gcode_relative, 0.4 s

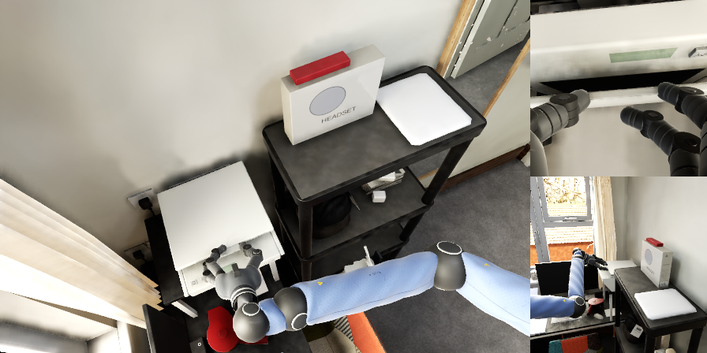R 813 449 170, 84 1 -54, 7 99 13, 53, tips 0 -43 176, 15 52 178, -15 13 173. Camera 436 393 1080, 52 -12 -84, -38 -92 -10

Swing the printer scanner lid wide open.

G91 G1 X10.9 Y1.1 Z58.9 A0.0 B-5.2 C0.2 S41.8
M100 (thumb) 0.0 -7.7 2.4
M100 (index) 0.0 5.5 0.4
M100 (middle) 0.0 4.8 1.0
